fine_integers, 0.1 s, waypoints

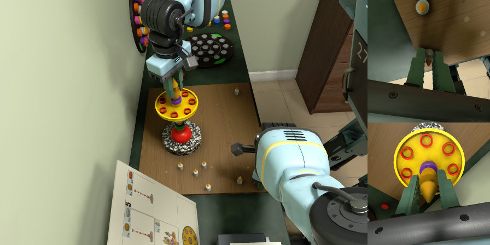R 577 -28 1060, -1 0 -100, 61 80 0, 26. L 341 142 852, 0 0 -100, -50 -87 0, 13. Base. Camera 498 485 1535, 8 -64 -77, -100 -3 -8
57667,-2848,106000,-10036,-29715,50,2555,34079,14238,85231,-30319,8090,-20,1269,0,0,0

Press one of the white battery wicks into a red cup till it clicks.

57666,-2869,105805,-19527,-24537,15,96,34054,14254,85260,-30402,8197,-108,3,-1,1,-1
